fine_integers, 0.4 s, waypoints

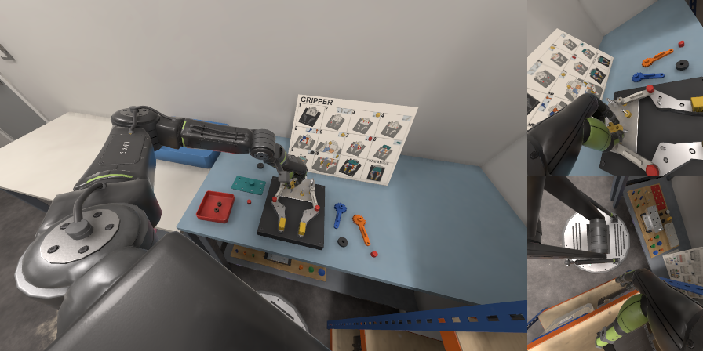R 1 -251 756, -43 -49 -76, 48 59 -65, 96, tips 15 -12 123, 21 106 124, 4 106 125, -13 107 122, -28 104 102. L 461 166 934, 0 -1 -100, -79 61 0, 2, tips 15 -35 124, 16 -60 125, 6 -44 63, -10 -42 56, -22 -42 51. Base. Head 33 49. Camera 85 44 1424, 55 36 -76, 55 -84 0
103,-25123,75564,-9230,-25674,9425,9600,1496,-1204,12307,2111,10565,12424,396,10633,12532,-1254,10669,12163,-2815,10436,10223,46068,16647,93378,13838,-28175,80,215,1544,-3495,12405,1558,-6029,12490,618,-4390,6294,-1026,-4198,5637,-2174,-4169,5139,0,0,0,5781,8567

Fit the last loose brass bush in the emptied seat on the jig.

99,-25136,75560,-9235,-25678,9431,9600,1492,-1200,12307,2112,10562,12425,393,10631,12533,-1256,10666,12164,-2816,10434,10224,46018,16565,91539,13842,-28171,74,0,1605,-4501,12100,1731,-5039,12187,611,-4392,6285,-1048,-4221,5625,-2132,-4168,5122,-3,0,-1,5770,8565
